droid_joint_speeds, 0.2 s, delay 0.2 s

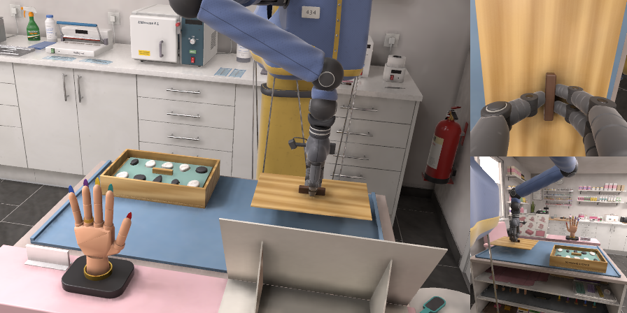R joints 94 31 -116 107 -66 -1 0, 684 -121 948, -6 2 -100, -96 27 6, 9, tips 0 -15 176, 15 17 178, -15 17 178. Torso joints 865. Base. Camera 1942 -504 1629, -90 10 -42, 9 99 5

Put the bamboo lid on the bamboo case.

[0.09, 0.28, -0.01, 0.19, -0.07, 0.00, -0.10, 1.00, 0.000, 0.000, 0.000, 0.000, 0.000, 0.000, 0.000, 0.000, 0.000, 0.001, 0.000, 0.000, 0.00]
